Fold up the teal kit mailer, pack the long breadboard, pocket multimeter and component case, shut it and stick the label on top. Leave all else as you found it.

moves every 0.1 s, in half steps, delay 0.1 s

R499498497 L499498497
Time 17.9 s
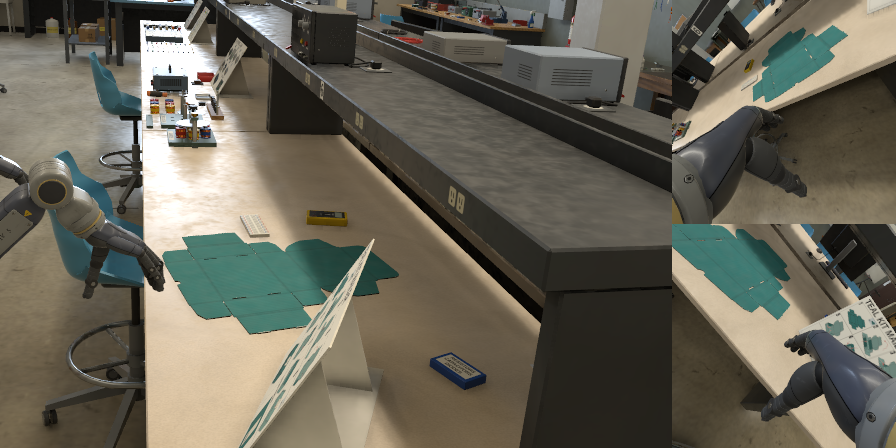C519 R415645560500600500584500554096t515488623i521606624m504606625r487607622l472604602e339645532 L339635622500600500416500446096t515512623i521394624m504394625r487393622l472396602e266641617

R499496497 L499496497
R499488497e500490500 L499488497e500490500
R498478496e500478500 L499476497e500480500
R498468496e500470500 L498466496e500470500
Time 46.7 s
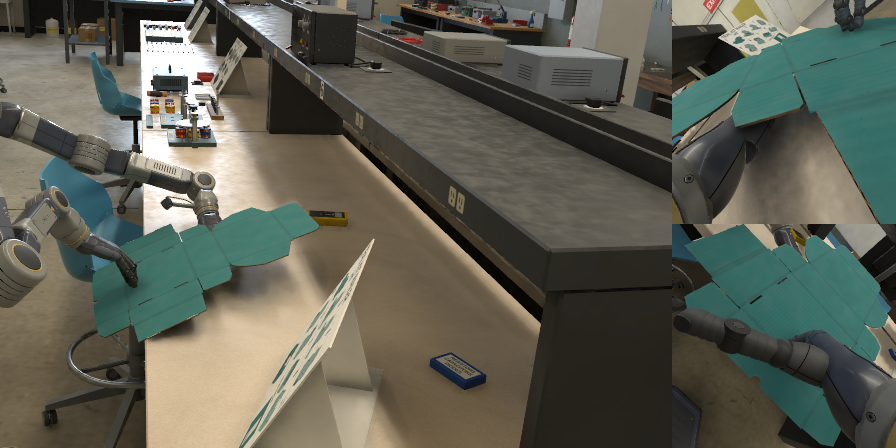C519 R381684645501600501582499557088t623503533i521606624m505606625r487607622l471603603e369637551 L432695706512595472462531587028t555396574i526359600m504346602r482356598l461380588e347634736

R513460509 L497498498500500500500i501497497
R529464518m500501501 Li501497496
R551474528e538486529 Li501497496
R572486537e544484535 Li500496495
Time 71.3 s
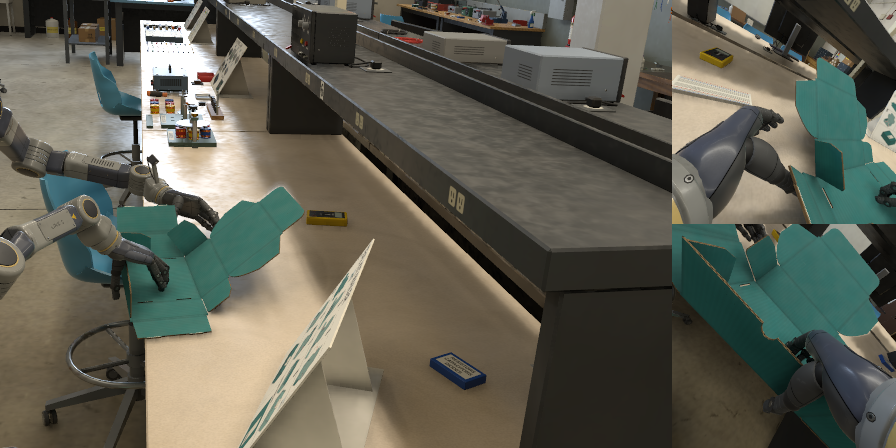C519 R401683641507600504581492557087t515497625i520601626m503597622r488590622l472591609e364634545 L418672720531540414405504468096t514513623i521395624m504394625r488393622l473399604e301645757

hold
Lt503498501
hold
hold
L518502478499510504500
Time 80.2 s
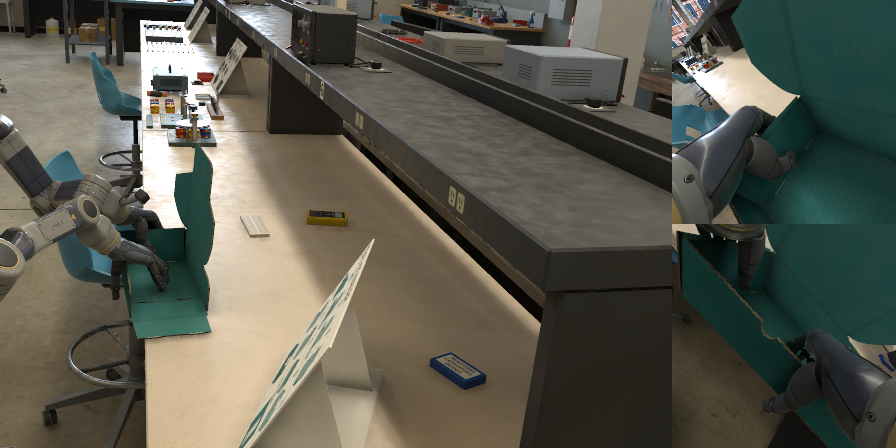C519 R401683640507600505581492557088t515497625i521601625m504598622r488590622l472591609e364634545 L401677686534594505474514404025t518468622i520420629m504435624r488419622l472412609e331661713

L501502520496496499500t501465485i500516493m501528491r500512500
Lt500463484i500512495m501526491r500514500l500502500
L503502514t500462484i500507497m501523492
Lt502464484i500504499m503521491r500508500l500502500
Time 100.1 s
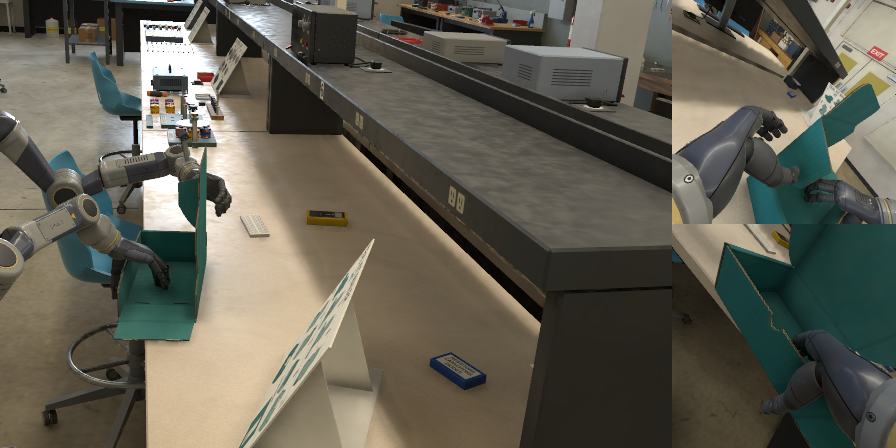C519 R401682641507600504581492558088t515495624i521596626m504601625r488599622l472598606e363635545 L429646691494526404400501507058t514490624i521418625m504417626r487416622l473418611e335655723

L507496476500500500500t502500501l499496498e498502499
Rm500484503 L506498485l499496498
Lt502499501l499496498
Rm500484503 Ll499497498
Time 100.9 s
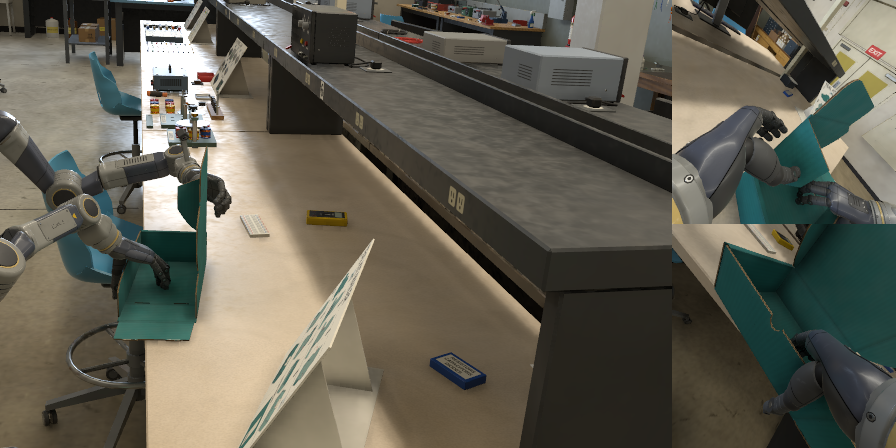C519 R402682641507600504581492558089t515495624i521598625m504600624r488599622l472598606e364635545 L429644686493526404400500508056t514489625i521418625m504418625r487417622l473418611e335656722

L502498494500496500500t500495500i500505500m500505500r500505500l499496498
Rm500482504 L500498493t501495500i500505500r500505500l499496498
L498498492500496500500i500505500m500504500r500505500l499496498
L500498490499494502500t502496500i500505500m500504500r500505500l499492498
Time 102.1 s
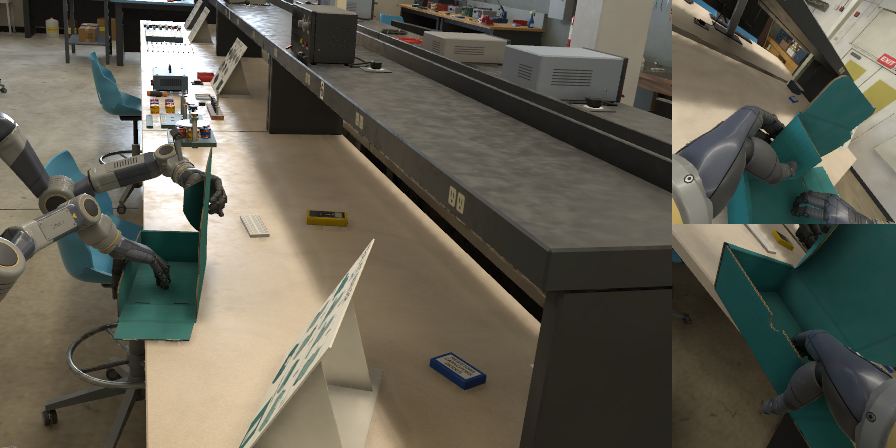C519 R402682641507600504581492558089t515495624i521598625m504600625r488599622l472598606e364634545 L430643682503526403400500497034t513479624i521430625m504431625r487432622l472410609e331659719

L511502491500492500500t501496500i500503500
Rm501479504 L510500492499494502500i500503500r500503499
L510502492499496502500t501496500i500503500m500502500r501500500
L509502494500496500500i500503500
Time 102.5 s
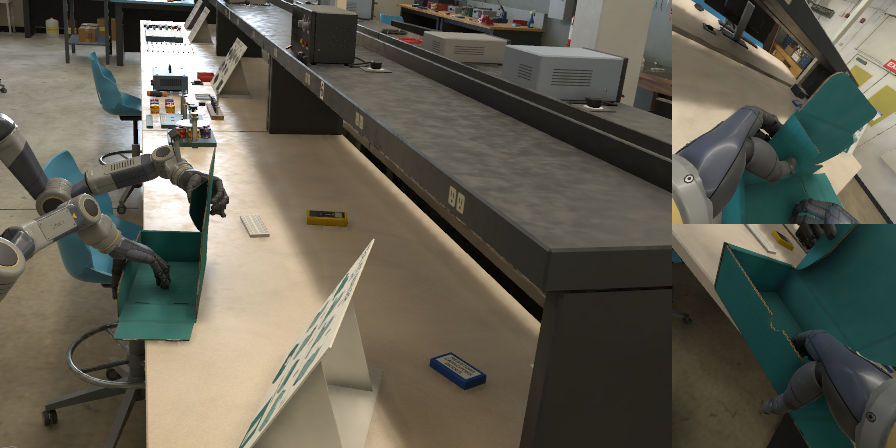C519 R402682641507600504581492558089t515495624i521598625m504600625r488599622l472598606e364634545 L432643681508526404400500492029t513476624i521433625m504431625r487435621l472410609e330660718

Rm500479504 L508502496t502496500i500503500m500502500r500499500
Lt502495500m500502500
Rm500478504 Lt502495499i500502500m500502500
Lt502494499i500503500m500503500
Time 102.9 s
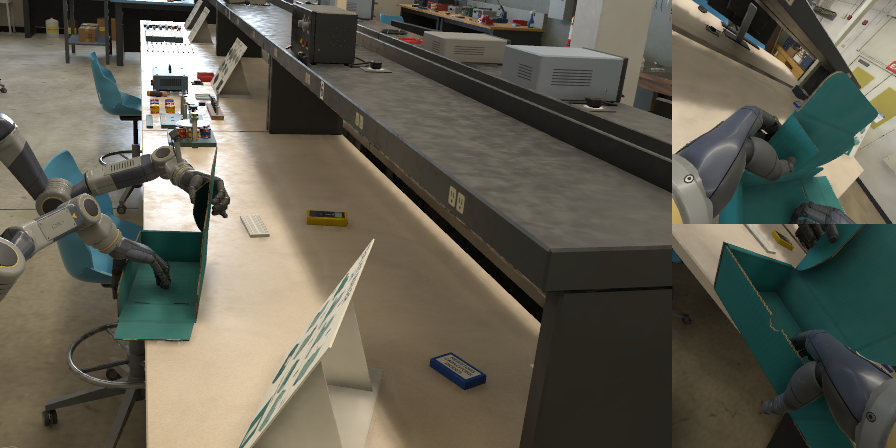C519 R402682641507600504581492558089t515495624i521598625m504600625r488599622l472598606e364634545 L433643680510526404401500490024t514474624i521435625m504434625r488435621l472410609e330660718

Lt502494498i500505499
Lt502493499m500503500
Lt501492498i500506498m500503499
Lt501491498
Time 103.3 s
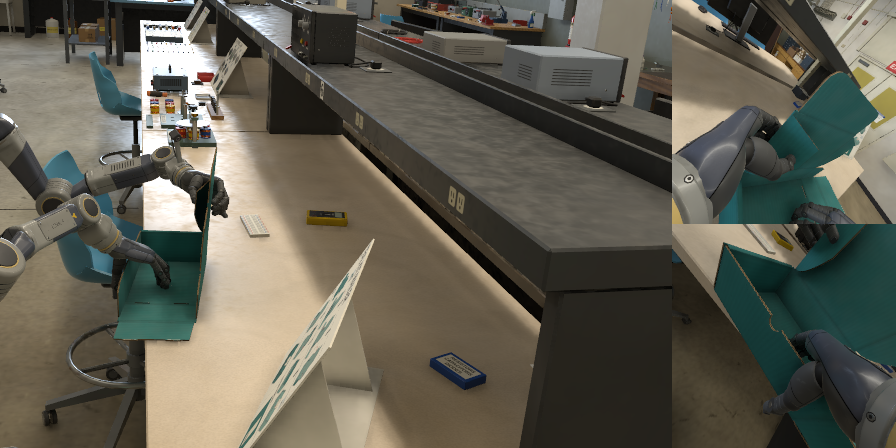C519 R402682641507600504581492558089t515495624i521598625m504599625r488599622l472598606e364634545 L433643680510526404401500490020t514471623i521436625m504436625r488435621l472410609e330660718

Rm500478503 Lt501491498i500507499m500502499
Lt501491498i500506499
Lt501491497i500507498m500502499
Lt501490497i500507497m500503499r500501500
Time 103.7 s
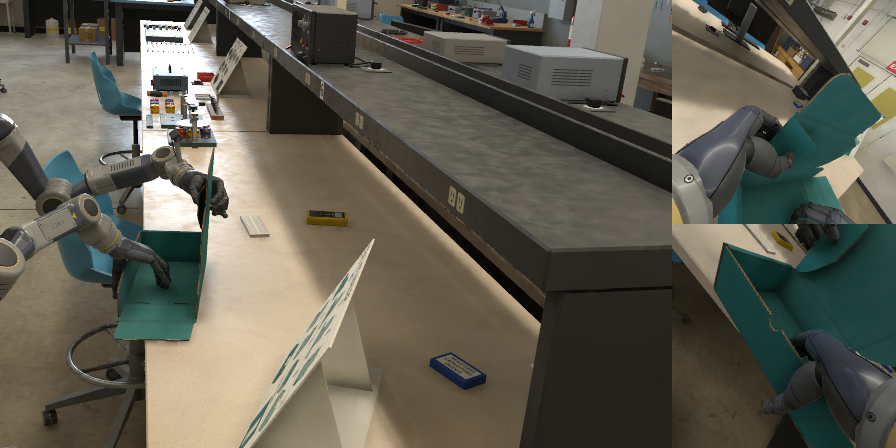C519 R402682641507600504581492558089t515495624i521598625m504599625r488599622l472598606e364635545 L433643680510526404401500490013t515466623i521439625m504439624r488435621l472410609e330660718

Li500508497
Lt500491498m500503500l500501500
Lt500492498r500501500
Rm500478502 Li499507499m500502500
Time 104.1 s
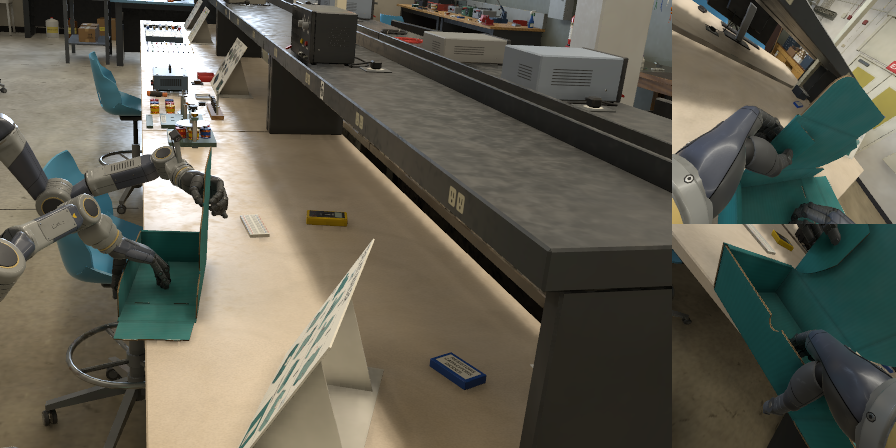C519 R402682641507600504581492558089t515495624i521598625m504599625r488599622l472598606e364635545 L433643680510526404401500490005t515462622i521443623m504442623r488435621l472410609e330660718

Rt500493499i500507499m500485504r500507500l499507497 Lt500496498i500504499m500501499
Rt500492499m500487505 L499502502501500503500t500500499i500500499m500500499
Ri500506499m500489505r500506500l500505497 L493502503t500501500i500498499m500498500r500498500
Rm499490505 L489502505499500504500t500502500i500497500m500496500r500496500l500499500
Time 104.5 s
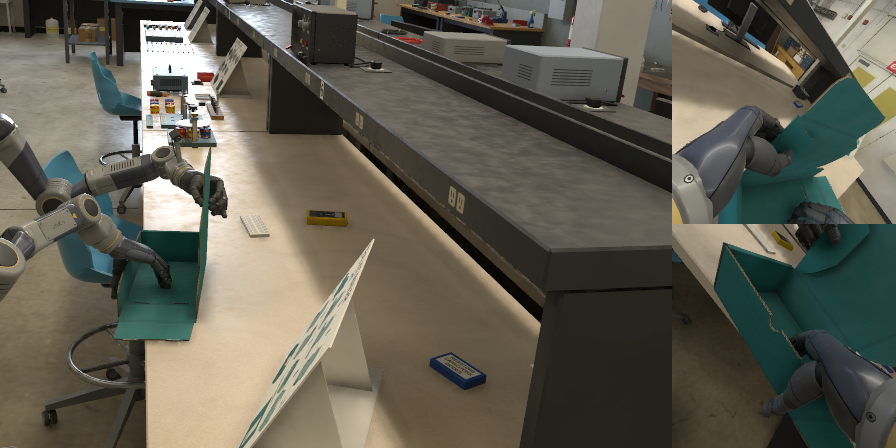C519 R402682641507600504581492558096t515490624i521604624m504600625r488605622l472602603e364634545 L433643680510526404401499490005t515463622i521443624m504442623r488436621l472411609e330660718

Rm499490505 L490502510t500503500i500497500m500496500r500495500l500497499
Rm499491504 L491502516t500508501i500493501m500491500r500492500l500494498
Rm500491504 L492502526t501520501i500482500m500486500r500487501l500489495
Rm500492504 L490502539498500499500t501532501i500471500m500471500r500478501l500488494
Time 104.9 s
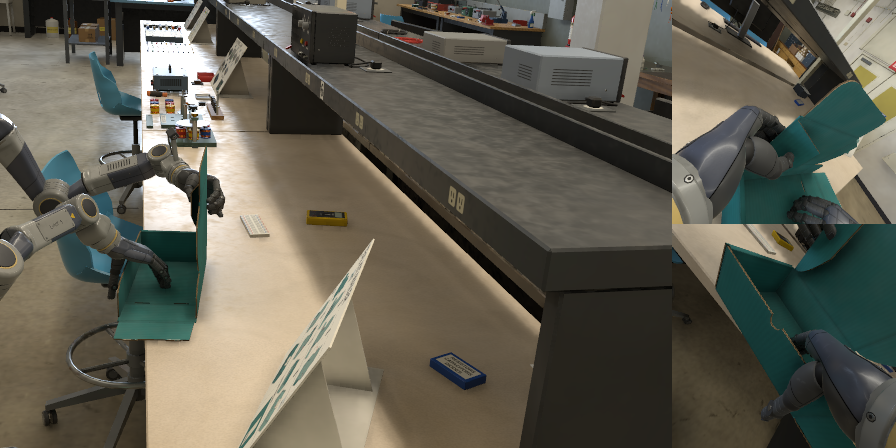C519 R401682640507600504581492558096t515488623i521606624m504602626r488607622l472604602e363635545 L430643681509526404401498490019t514469623i521435624m504435624r488431621l472408608e329661718

R498536492488508521500m500493504 L488502545499500497500t502542497i499467499m500471500r500481501
R502512494488520521500m500494504e536500525 L489502544t501526499i500480500m500476500r500481500
R506482495489528519500e547496535 L484502537504502498500t500510500i500493501m500489501r500487499
R512448494491530516500m497494502e551488532 L472500527511502498500i500498501m500496501
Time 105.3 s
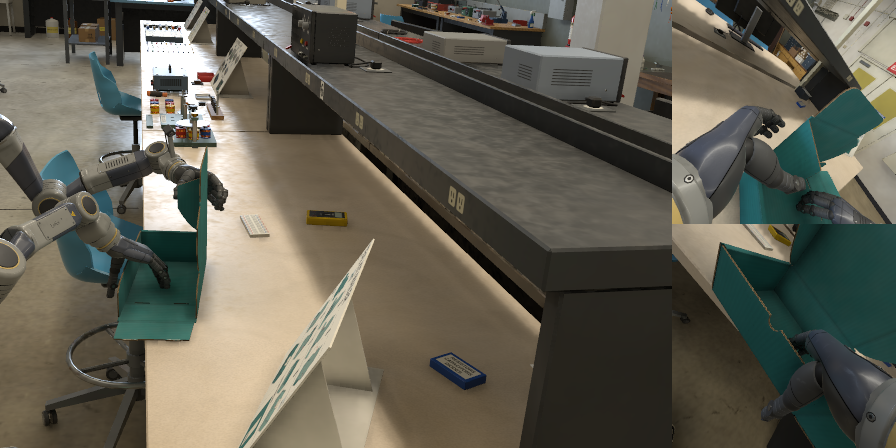C519 R401681640505600503585495553096t515488623i521606624m506603628r488607622l472604602e365635546 L427643691510525404401499489093t516510623i521401625m504403625r488407622l473399604e326662720

R507422490m498501499 L454494510520502499500t499497501
R500420478498494503500m500508496 L436492497529504503500
R502432465499476502500m501508496 L430492493534506504500
R509448455499466502500m501506497 L435496496534506504500
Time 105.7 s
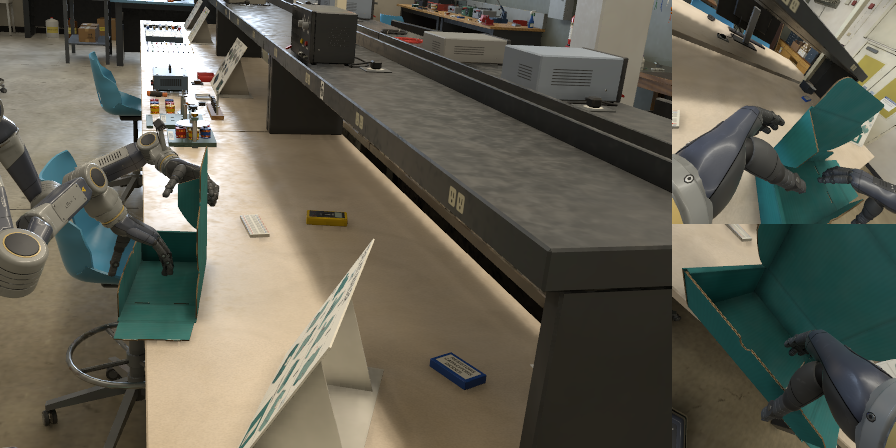C519 R403668637499600499590502544096t515488623i521606624m503600628r488607622l472604602e371630548 L418643694508539408400500491094t515508624i521399626m504399626r488399621l473399604e322663722

R515466450500462500500 L438498499532506503500
R522488443502462501500 L439498497534506504500
R526502433503462499500 L446500487537506503500l499498499
R530506428504462498500 L463506470537508503500l499499500
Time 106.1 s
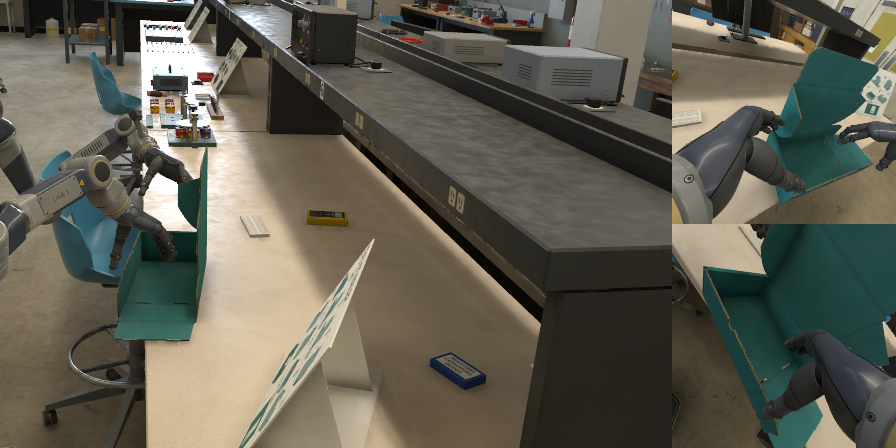C519 R407660626498600499575502567096t515488623i521606624m504606625r488607622l472604602e361622537 L404643694504561421400499494094t515508624i521399626m504399626r488399621l473398604e319664723

R533508428507462497500 L480514455537508503500l500501500e518488510
R534510429507462497500 L490520447538506504500
R535510432504462498500 L490520447537506503500
R533508435502462497500e502502501 L486520447537506503500l500502501
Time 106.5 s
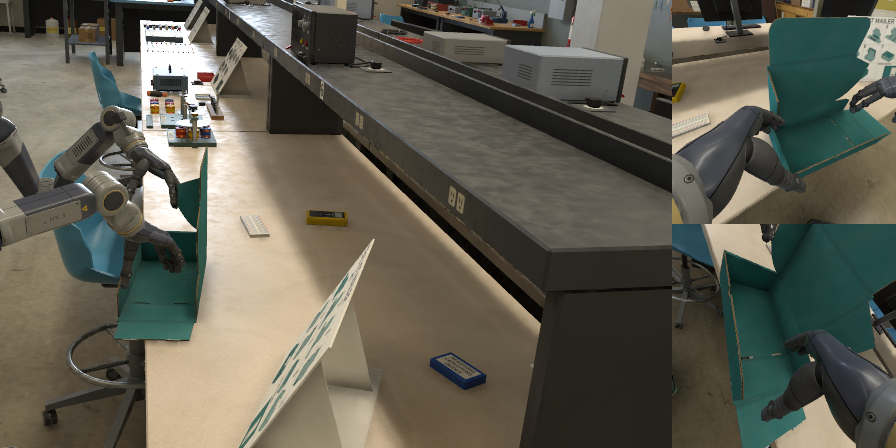C519 R415661611500600503553498585096t515488623i521606624m504606625r488607622l472604602e349622532 L398646686498581441400497498094t515508624i521399626m504399626r488399621l472399604e322662725

R540510435504462498500 L485520448537506503500
R554514433504464498500 L493518454537506503500
R565520440503466499500 L507518458537504503500
R575526454501472498500 L520516460537504503500
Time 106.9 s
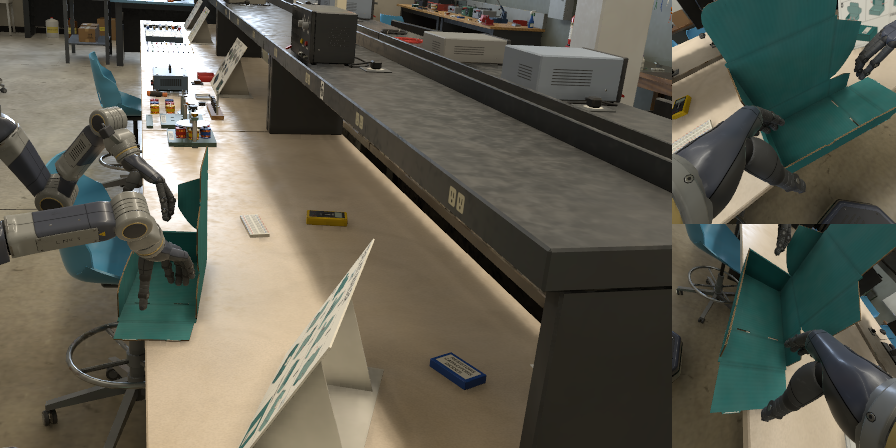C519 R425664596500600506527494596096t515488623i521606624m504606625r488607622l472604602e352624534 L396651675494594466400494502094t515508624i521399626m504399626r488399621l472401605e330659724

R576532482501480498500e579492540 L527514460534506504500
R568538518500488500500e571494544 L530516460532506503500
R549534534 L537524464526504501500
R525520527 L545536477516502501500
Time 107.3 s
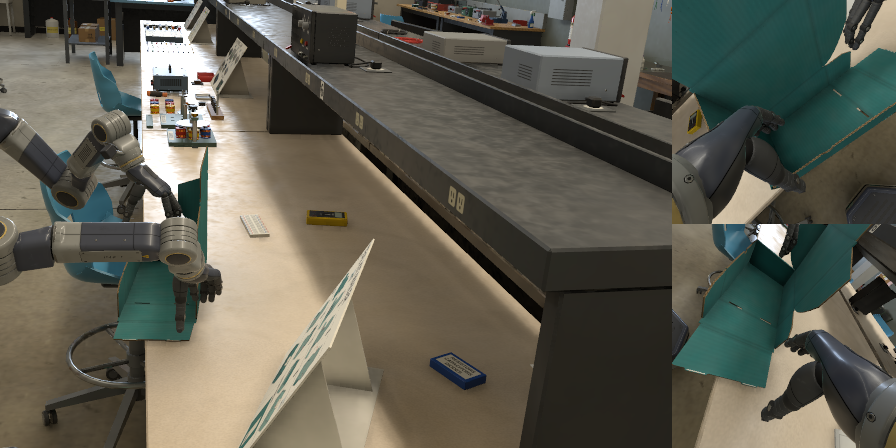C519 R441671592498600508511492599096t515488623i521606624m504606625r488607622l472604602e368623542 L403655667490599493401490503094t515508624i521399626m504399626r488399621l472401605e342650720

R506506512 L547554491
L538576504501500498500
R496498502 L520588509e471528507
L505584511e464530509
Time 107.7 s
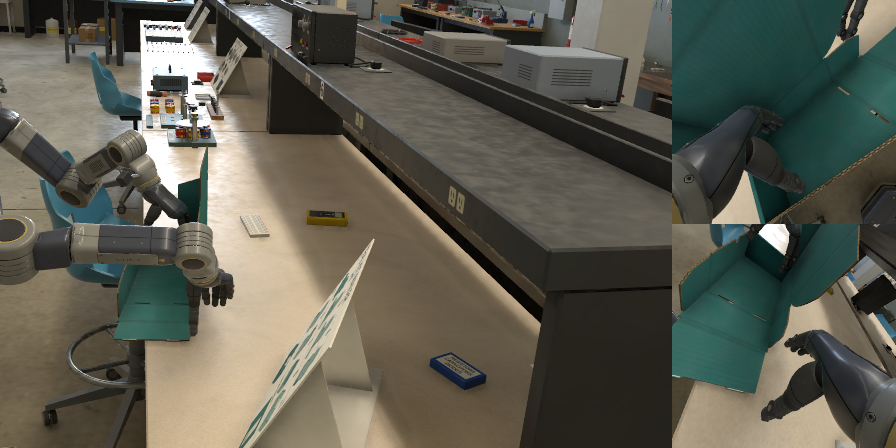C519 R445674595499600508511492599096t515488623i521606624m504606625r488607622l472604602e372624545 L413667665489599501401489503094t515508624i521399626m504399626r488399621l472401605e344649716

L495570507
L491552503
L490534500
hold
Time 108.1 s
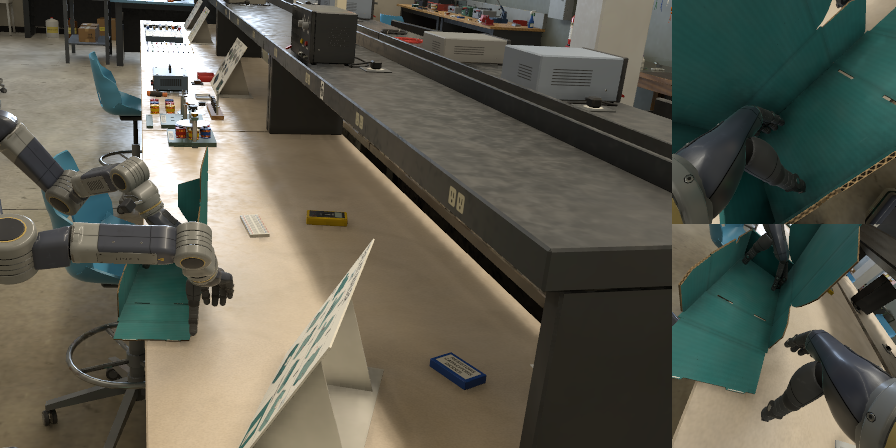C519 R445673595499600508511492599096t515488623i521606624m504606625r488607622l472604602e372623545 L414680666492600500400492504094t515508624i521399626m504399624r488399621l472401605e338655717

L492528502
hold
Lm501500503
hold
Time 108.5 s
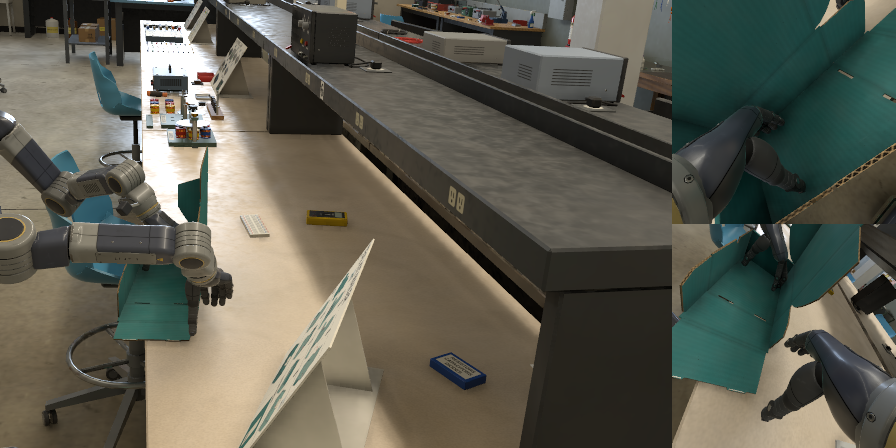C519 R444674595499600508511492599096t515488623i521606624m504606625r488607622l472604602e372624546 L414681666495600501400495503094t515508624i521399625m504399623r488399621l472401605e336656717

hold
R502498501 Lm501499503
hold
Lm501499504
hold
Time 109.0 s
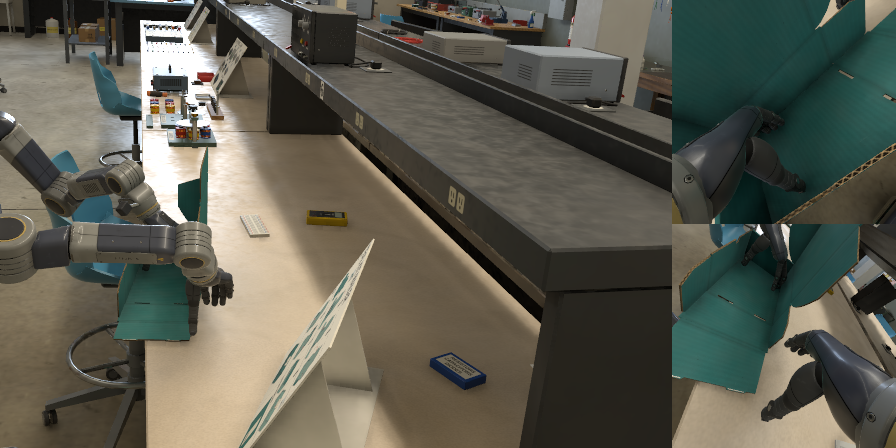C519 R445673595499600508511492599096t515488623i521606624m504606625r488607622l472604602e373623546 L414681666496600501400496503093t515508624i521399626m504400625r488399621l472401605e336656718

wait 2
Rl500499501 Lm501498502
Rr500499500
Ri501500500r500480501l501492504
Ri502500500m501500500r501447486l503465505 Lm501497502
Rm502500500r502437457l507440486
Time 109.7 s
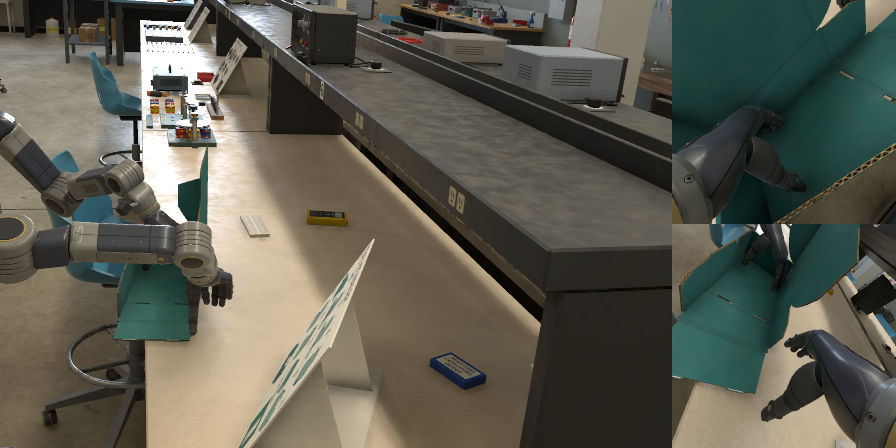C519 R445673595499600508511492599096t515488623i522606624m504606625r488595623l473599605e373623546 L414680666496600501400496503093t515508624i521399626m504400626r488399621l472401605e336656718

Ri502500500r502457446l506445457
Ri501500500r502486459l506472453
Rr501499486l501496471
Rr500500498 Lm501496501
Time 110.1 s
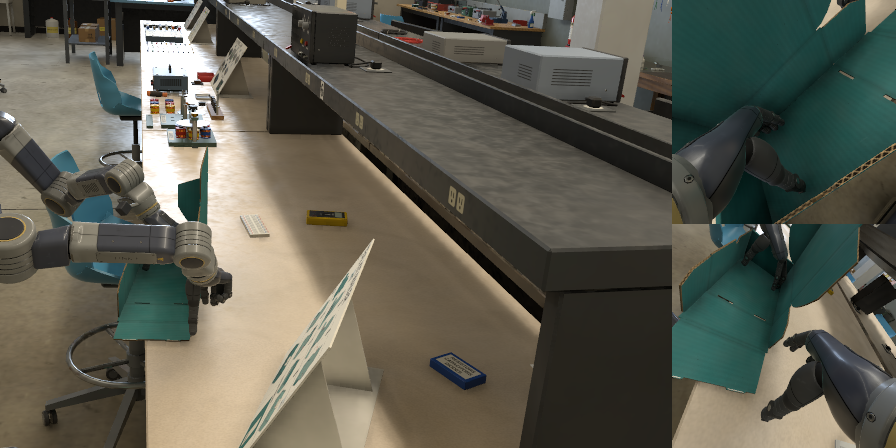C519 R445673595499600508511492599096t515487623i524606624m506606625r490540569l479538565e373623546 L414680666496600501400496503093t515508624i521399626m504400626r488399621l472401605e336656718

Rr500500498l500501497
Rr500500498
Rr500500498
hold
hold
Lm501496502
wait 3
R500502532499500497500
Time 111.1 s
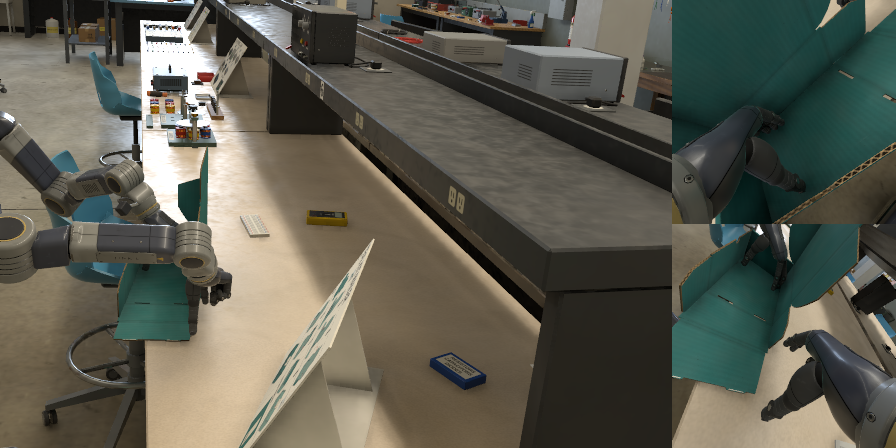C519 R445673595499600508511492599096t515488623i524606624m506606625r490540567l479539560e373623546 L413681666496600501400496503094t515508624i521399626m504399625r488399621l472401605e336656718

R493504553501502496500
R465502529499506497500
R436500495498510499500e437510457
R420498496497520501500e422506451
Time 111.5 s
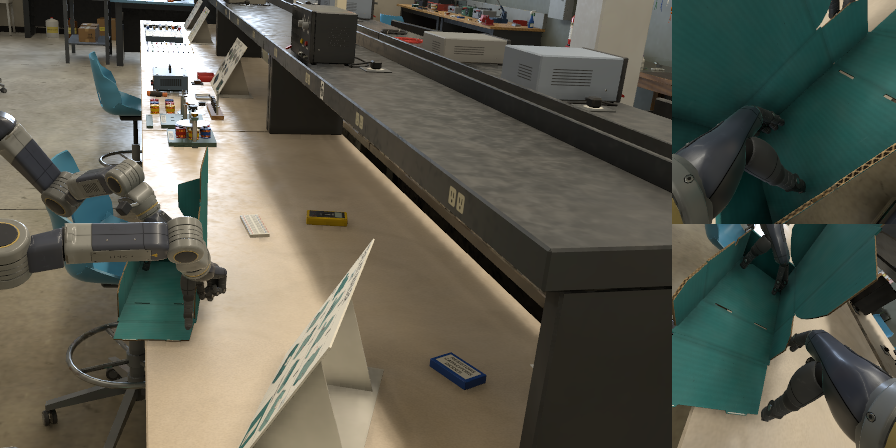C519 R440674601501600507514493599096t515488623i524606624m506606625r490540567l479539560e370626545 L414680666496600500400496503093t515508624i521399626m504400625r488399621l472401605e336656718

R416498520496528502500 Lm500495502
R423498549497532501500
R434500568500534500500 Lm501495502
R454502578506534499500e475510495
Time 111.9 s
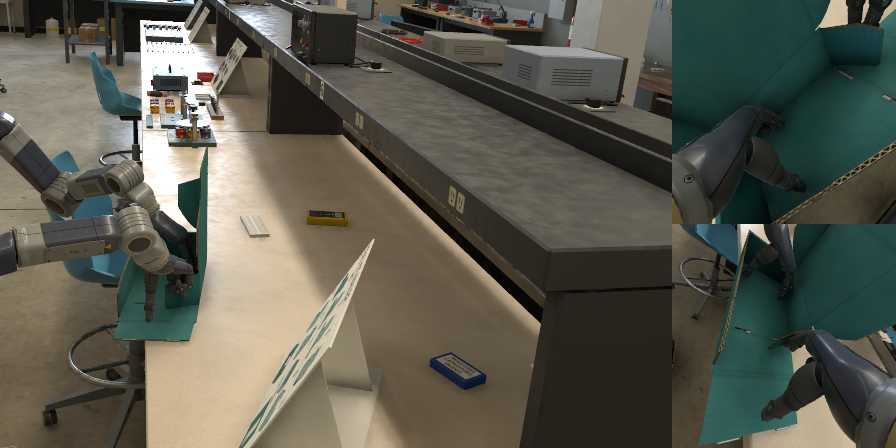C519 R422674607503600504536495593096t515488623i523605624m506606625r490540567l479539560e354628536 L413680666496600501400496503094t515508624i521399626m504399625r488399621l472401605e336656718

R476506581509534497500
R503508580512532494500i501501500
R522506574513528492500
R520504545508518496500m501502500
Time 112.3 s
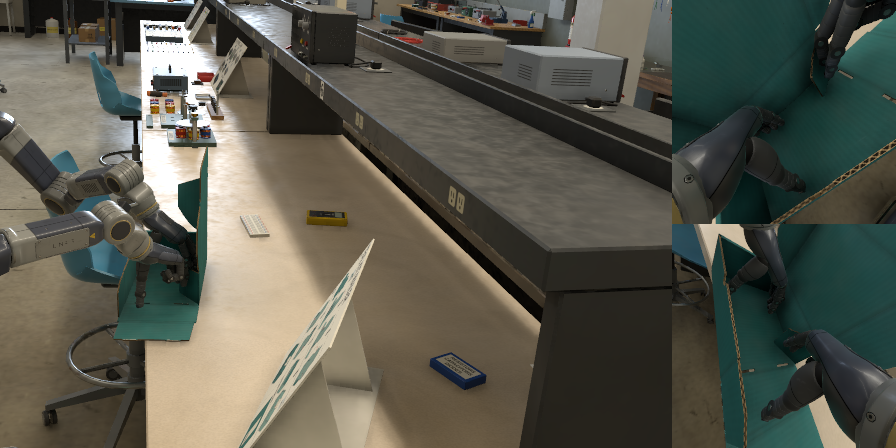C519 R419675624508599510557487581096t515488623i524606624m506605626r490540567l479539560e351632537 L413680666496600501400496503094t515508624i521399626m504398625r488399621l472401605e336656718

R509500516
R498480499497492501500m500502499
R490460490495480504500m500502499
R484448481491472506500
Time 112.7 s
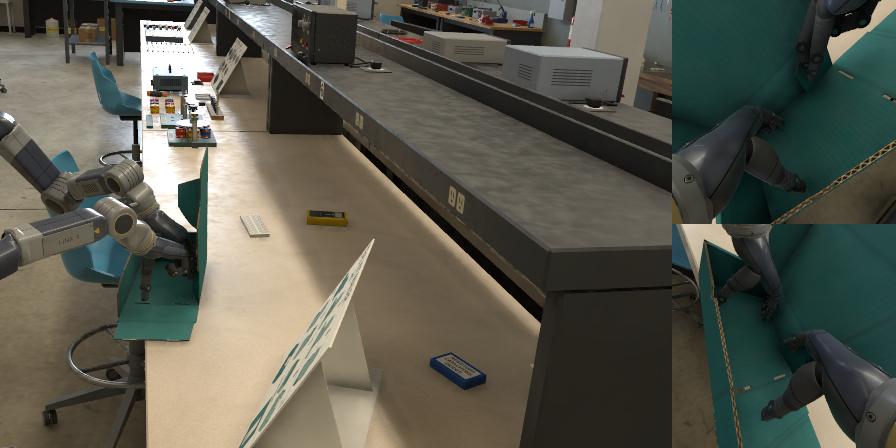C519 R420672627509599511558486580096t515488623i524606624m507606625r490540567l479539560e354634539 L413680666496600501400496503094t515508624i521399626m504399625r488399621l472401605e336656718

R481446475491466506500 Lm501496501
R482450463492464504500
R484458450495464504500
R476472440495462504500m500499500e481474482
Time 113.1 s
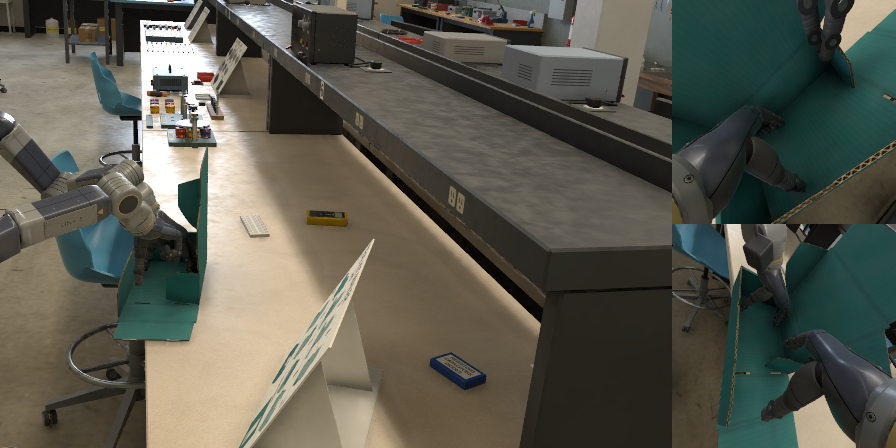C519 R416660620504600506536493593096t515488623i524606624m507607625r490540567l479539560e357624536 L413681666496600501400496503094t515508624i521399626m504399625r488399621l472401605e336656718

R467484431493462503500
R454492422491464503500
R443498420492466504500
R444504437496468502500e451496486 Lm501496502
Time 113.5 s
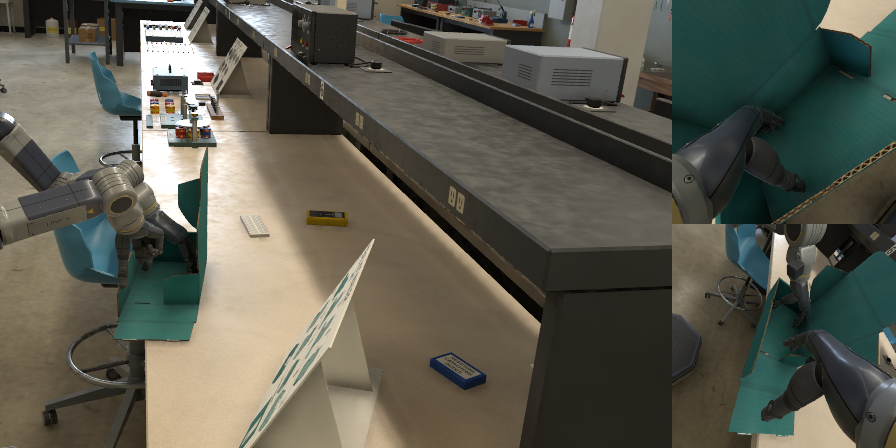C519 R407657604501600501510498600096t515488623i524606624m507607625r490540567l479539560e350620532 L413681666496600501400496503094t515508624i521399626m504399625r488399621l472401605e336656718

R452514460497472501500
R457542485496478502500
R463564504498484503500
R491564503499490502500
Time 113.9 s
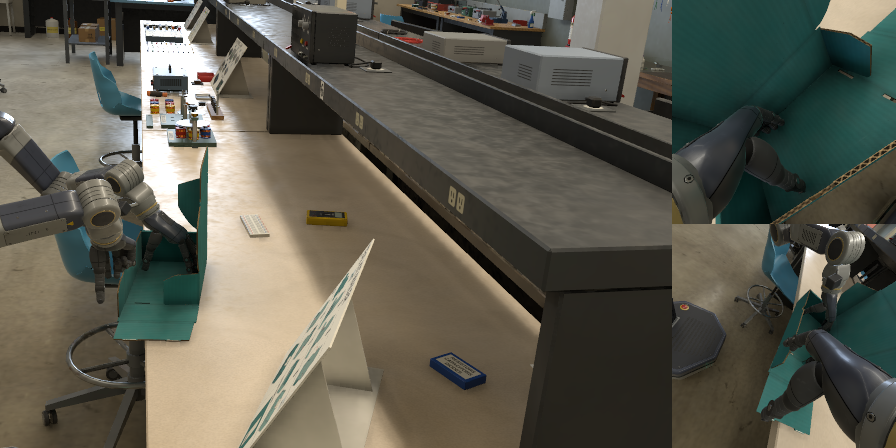C519 R396663597500600500490500600096t515488623i524606624m507607625r490540567l479539560e340622530 L413681666496600501400496503094t515508624i521399626m504398625r488399621l472401605e336656718

R524552497e513516509 Lm501497502
R550532501500502500500e539502510
R567512512500506500500m499500501
R565502533500508500500
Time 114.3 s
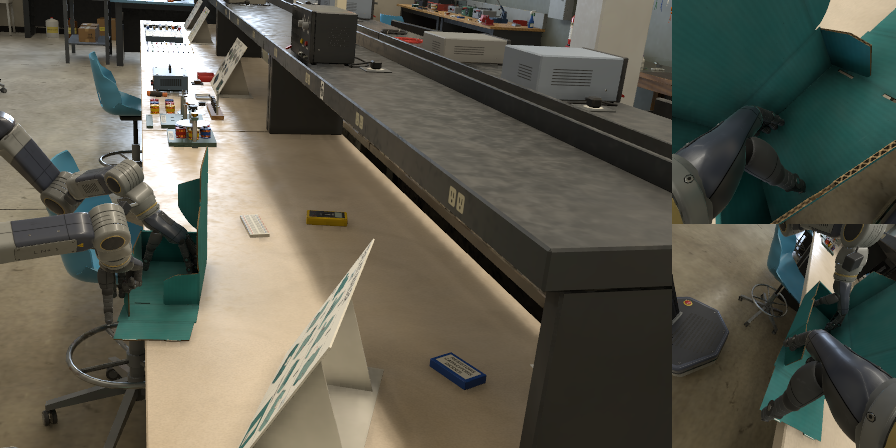C519 R402672597500600500488500599096t515488623i524606624m508607625r490540567l479539560e343626532 L413680666496600501400496503094t515508624i521399626m504398625r488399621l472401605e336656718

R553502551500508500500
R536502564498506499500
R518500573e547496520
R492500575500496500500e537494516
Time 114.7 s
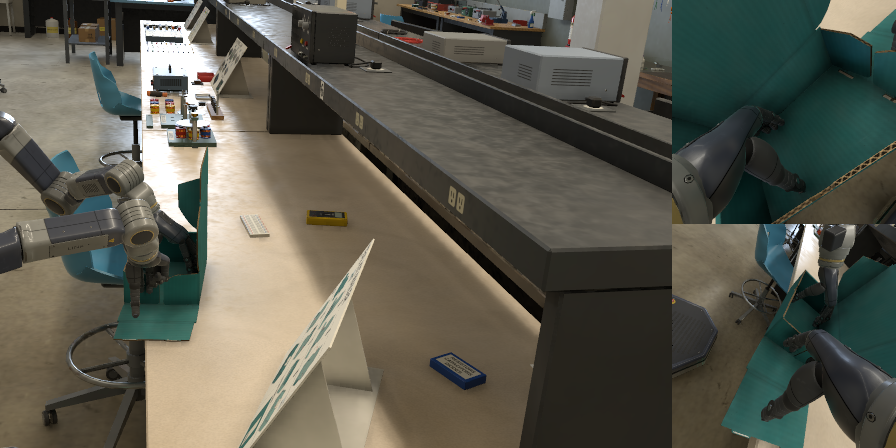C519 R412673608500600500493501600096t515488623i524606624m506605626r490540567l479539560e356627537 L413680666496600501400496503094t515508624i521399626m504399625r488399621l472401605e336656718

R472500568500492500500
R468500553501492498500
R475498533501494498500i500502499
R490494515502498501500
